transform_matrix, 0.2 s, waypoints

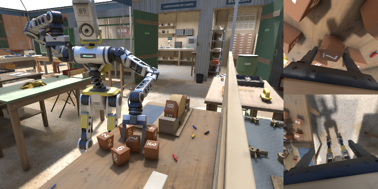R 427 9 409, 0 0 -100, 0 -100 0, 110. L 564 435 48, 47 2 -88, -3 100 0, 82. Base. Camera 1284 630 507, -93 -20 -30, -20 98 -1
right matrix: 1.000 0.000 0.000 0.427 0.000 -1.000 0.000 0.009 0.000 0.000 -1.000 0.409; gripper: 0.110
left matrix: -0.884 -0.031 0.467 0.564 -0.026 0.999 0.019 0.435 -0.467 0.004 -0.884 0.048; gripper: 0.082
base: 0.000 0.000 0.000

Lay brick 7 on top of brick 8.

right matrix: 1.000 0.000 0.000 0.427 0.000 -1.000 0.000 0.008 0.000 0.000 -1.000 0.409
left matrix: -0.883 -0.032 0.469 0.564 -0.026 0.999 0.019 0.435 -0.469 0.004 -0.883 0.029
